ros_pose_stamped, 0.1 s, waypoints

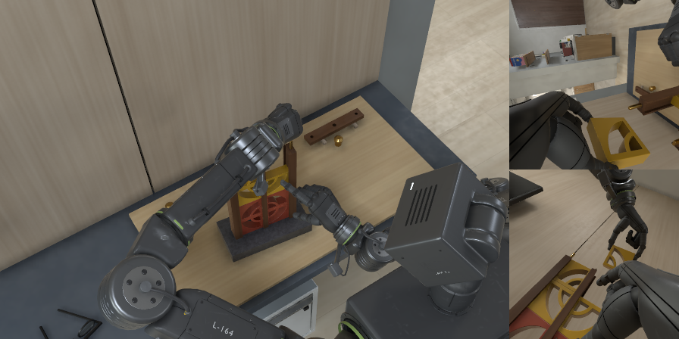R 448 22 199, 88 36 -31, 28 12 95, 61, tips 12 -11 103, 13 89 104, 5 36 62, -8 34 55, -18 33 50. L 509 19 377, 78 -11 -61, 14 99 0, 37, tips 13 -4 105, 12 -71 105, 6 -37 55, -8 -35 49, -18 -35 44. Base. Camera -170 422 1304, 53 -27 -80, -52 -85 -5
right_pose: {position: {x: 0.4483, y: 0.0220, z: 0.1991}, orientation: {x: 0.450, y: 0.671, z: 0.489, w: 0.328}}
right_gripper: {position: 0.0607}
right_thumb: {thumb_x: 0.0124, thumb_y: -0.0106, thumb_z: 0.1031}
right_index: {index_x: 0.0129, index_y: 0.0890, index_z: 0.1038}
right_middle: {middle_x: 0.0050, middle_y: 0.0364, middle_z: 0.0620}
right_ring: {ring_x: -0.0082, ring_y: 0.0336, ring_z: 0.0552}
right_little: {little_x: -0.0179, little_y: 0.0328, little_z: 0.0497}
left_pose: {position: {x: 0.5086, y: 0.0185, z: 0.3768}, orientation: {x: 0.066, y: 0.896, z: -0.030, w: 0.439}}
left_gripper: {position: 0.0375}
left_thumb: {thumb_x: 0.0131, thumb_y: -0.0041, thumb_z: 0.1046}
left_index: {index_x: 0.0125, index_y: -0.0711, index_z: 0.1053}
left_middle: {middle_x: 0.0056, middle_y: -0.0371, middle_z: 0.0549}
left_ring: {ring_x: -0.0082, ring_y: -0.0349, ring_z: 0.0491}
left_little: {little_x: -0.0183, little_y: -0.0348, little_z: 0.0443}
base: {forward: 0.0000, left: 0.0000, turn_left: 0.000}

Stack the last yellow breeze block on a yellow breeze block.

right_pose: {position: {x: 0.4479, y: 0.0223, z: 0.1991}, orientation: {x: 0.447, y: 0.672, z: 0.490, w: 0.330}}
right_gripper: {position: 0.0599}
right_thumb: {thumb_x: 0.0126, thumb_y: -0.0111, thumb_z: 0.1034}
right_index: {index_x: 0.0135, index_y: 0.0895, index_z: 0.1035}
right_middle: {middle_x: 0.0050, middle_y: 0.0364, middle_z: 0.0621}
right_little: {little_x: -0.0177, little_y: 0.0329, little_z: 0.0498}
left_pose: {position: {x: 0.5092, y: 0.0163, z: 0.3680}, orientation: {x: 0.073, y: 0.949, z: -0.027, w: 0.306}}
left_gripper: {position: 0.0224}
left_thumb: {thumb_x: 0.0132, thumb_y: -0.0233, thumb_z: 0.1034}
left_index: {index_x: 0.0146, index_y: -0.0514, index_z: 0.1033}
left_middle: {middle_x: 0.0056, middle_y: -0.0372, middle_z: 0.0534}
left_ring: {ring_x: -0.0082, ring_y: -0.0359, ring_z: 0.0475}
left_little: {little_x: -0.0182, little_y: -0.0346, little_z: 0.0425}
base: {forward: -0.0001, left: 0.0000, turn_left: 0.000}
